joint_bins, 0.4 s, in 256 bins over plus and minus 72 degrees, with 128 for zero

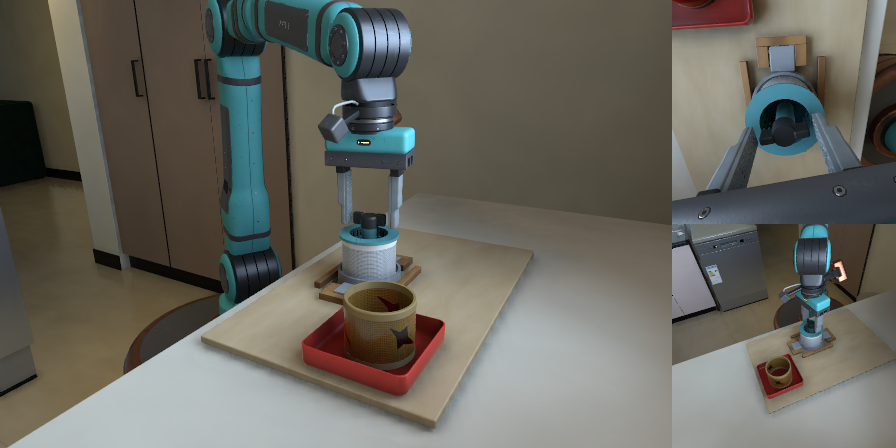R joints 37 0 100 0 80 -131, 535 -357 109, 1 0 -100, -100 -7 -1, 56. Camera 775 -963 321, -41 85 -32, 90 43 -2

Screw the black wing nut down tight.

128 128 128 128 128 128 87
